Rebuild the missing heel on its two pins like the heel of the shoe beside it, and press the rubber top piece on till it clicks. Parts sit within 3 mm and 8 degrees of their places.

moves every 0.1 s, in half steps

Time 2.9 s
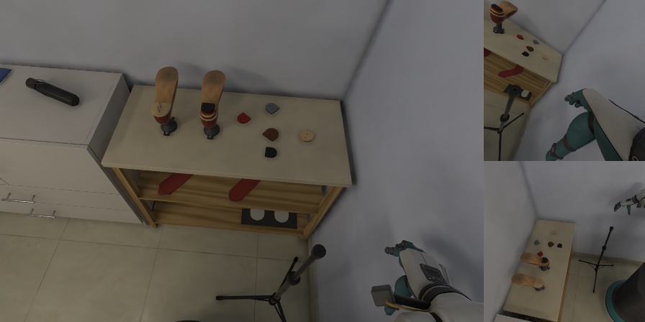C557 R580648278500600500533500594096t515488623i521606624m504606625r487607622l472604602e572664209

R497496499
Rm500498500
Ri498500500m500481499r500489501l500498501
Ri496500500m500456485r500458494l502476507
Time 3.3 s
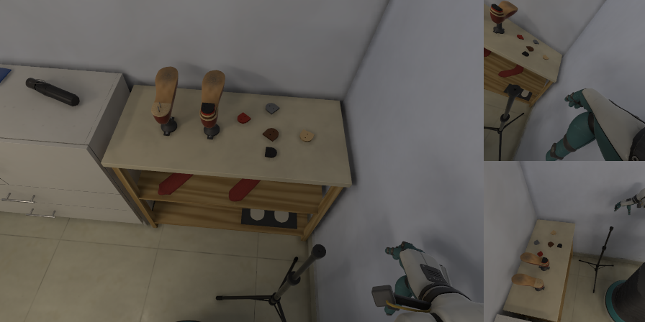C557 R580648278500600500533500594096t515488623i520606624m504592625r487598623l472602604e572664209

Ri495500500m502446462r502437467l506446496
Rm502461457r503451448l507440468
Ri498500500m502484471l505464455
Rl501491466
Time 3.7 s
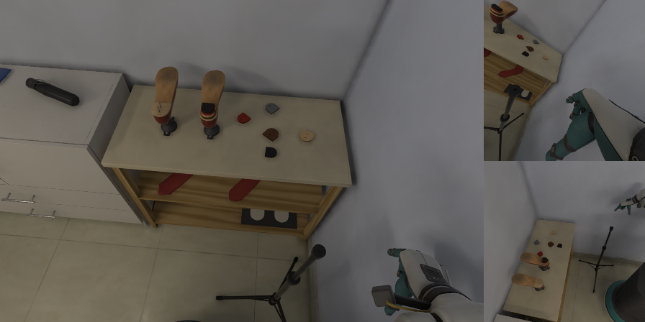C557 R580648278500600500533500594071t515488623i516605624m506544580r490539572l479537569e572664209

Rm500499494l500501485
Rm500500495r500501495
Rl500500497 B502503501
B507511503
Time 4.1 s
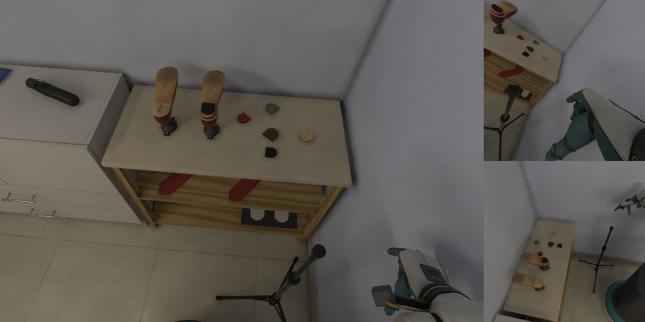C557 R580648279499600500533500594072t515488623i515606624m506544574r490540566l478539560e571664209

B513521505
B519532508
B525541511
B530548512
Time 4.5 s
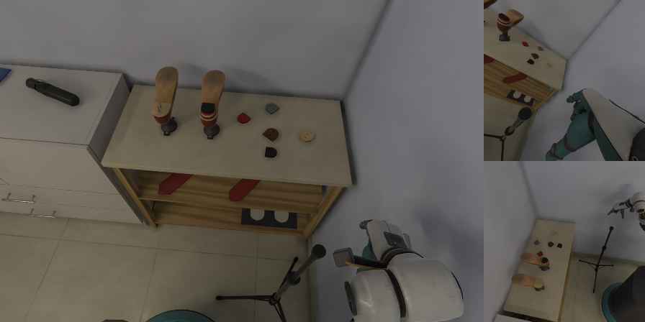C557 R566648296500600500531500595072t515488623i515606624m506544574r490540566l478539559e562665225

B532553513
B532554514
R501496497 B533555514
B531551513
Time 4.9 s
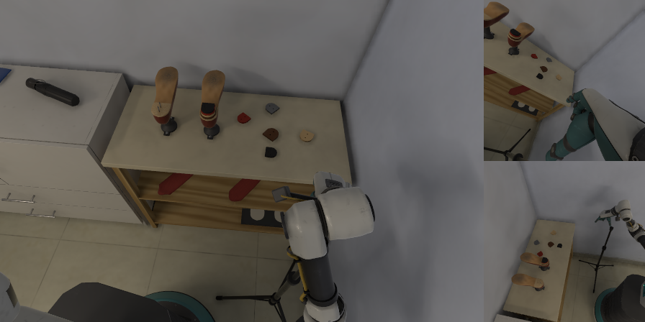C557 R545648323500600500527500596072t515488623i515606624m506544574r490540566l478539559e543665250

B529547512
B525541511
B520533508
B514523506
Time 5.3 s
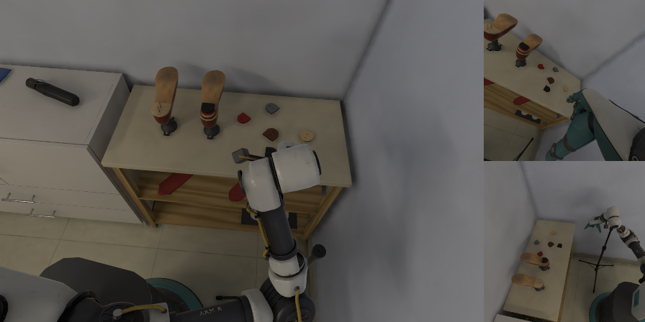C557 R528648341500600500524500597072t515488623i515606624m506544574r490540566l478539559e529664268

B507512503
B504504503
B508501508
B518503516
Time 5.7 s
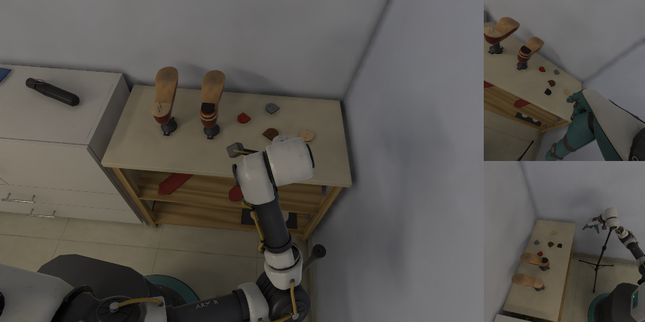C557 R527647345500600501522500598072t515488623i515606624m506544574r490540566l478539559e526664274

B528505524
B536508531
B540509536
B543510539
